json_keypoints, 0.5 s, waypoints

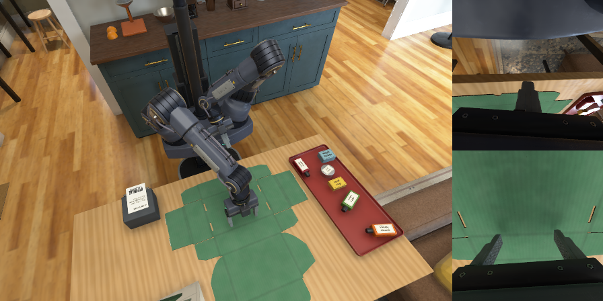R 584 -10 38, 17 0 -99, -5 100 -1, 90. L 247 54 60, 47 17 -87, -4 98 17, 0. Base. Camera 916 -137 901, -60 16 -78, 33 94 -6
{"right": {"points": [563.7, -9.8, 156.5, 586.8, -64.5, 38.6, 581.3, 45.4, 37.9]}, "left": {"points": [190.1, 33.3, 164.3, 246.2, 63.5, 62.1, 247.0, 43.8, 58.7]}, "base": [0.0, 0.0, 0.000]}

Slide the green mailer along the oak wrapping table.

{"right": {"points": [552.6, -10.5, 129.2, 575.7, -65.3, 11.3, 570.2, 44.6, 10.6]}, "left": {"points": [190.3, 32.9, 164.8, 246.4, 63.8, 62.7, 247.2, 43.0, 59.1]}}
